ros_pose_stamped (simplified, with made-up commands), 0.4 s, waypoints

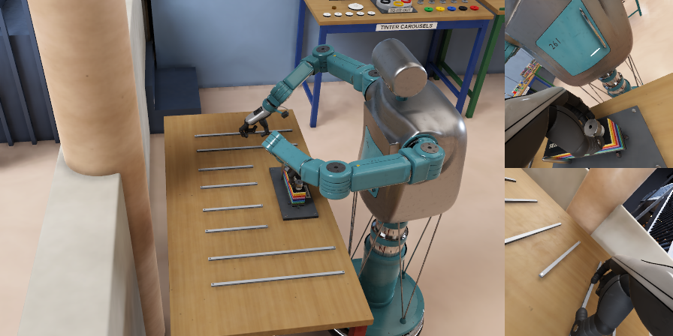R 509 -321 85, 0 0 -100, 100 0 0, 32, tips 15 14 109, 16 79 110, 6 43 74. L 401 16 110, 1 1 -100, 92 39 1, 32, tips 16 -24 124, 21 -71 125, 4 -71 125. Base. Camera 819 1476 1333, -13 -78 -61, -99 15 2
right_pose: {position: {x: 0.5091, y: -0.3214, z: 0.0851}, orientation: {x: -0.709, y: -0.706, z: -0.001, w: 0.002}}
right_gripper: {position: 0.0322}
right_thumb: {thumb_x: 0.0151, thumb_y: 0.0141, thumb_z: 0.1088}
right_index: {index_x: 0.0157, index_y: 0.0794, index_z: 0.1097}
right_middle: {middle_x: 0.0064, middle_y: 0.0433, middle_z: 0.0743}
left_pose: {position: {x: 0.4006, y: 0.0159, z: 0.1098}, orientation: {x: 0.553, y: 0.833, z: 0.006, w: 0.000}}
left_gripper: {position: 0.0322}
left_thumb: {thumb_x: 0.0158, thumb_y: -0.0235, thumb_z: 0.1239}
left_index: {index_x: 0.0207, index_y: -0.0706, index_z: 0.1253}
left_middle: {middle_x: 0.0045, middle_y: -0.0708, middle_z: 0.1253}
base: {forward: 0.0000, left: 0.0000, turn_left: 0.000}

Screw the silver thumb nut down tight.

right_pose: {position: {x: 0.5089, y: -0.3215, z: 0.0854}, orientation: {x: -0.705, y: -0.709, z: -0.001, w: 0.001}}
right_gripper: {position: 0.0324}
right_thumb: {thumb_x: 0.0150, thumb_y: 0.0141, thumb_z: 0.1088}
right_index: {index_x: 0.0154, index_y: 0.0800, index_z: 0.1101}
right_middle: {middle_x: 0.0064, middle_y: 0.0437, middle_z: 0.0733}
left_pose: {position: {x: 0.3994, y: 0.0161, z: 0.1099}, orientation: {x: 0.165, y: 0.986, z: 0.001, w: 0.001}}
left_thumb: {thumb_x: 0.0156, thumb_y: -0.0233, thumb_z: 0.1239}
left_index: {index_x: 0.0214, index_y: -0.0693, index_z: 0.1253}
left_middle: {middle_x: 0.0045, middle_y: -0.0709, middle_z: 0.1253}
base: {forward: 0.0000, left: -0.0003, turn_left: 0.000}
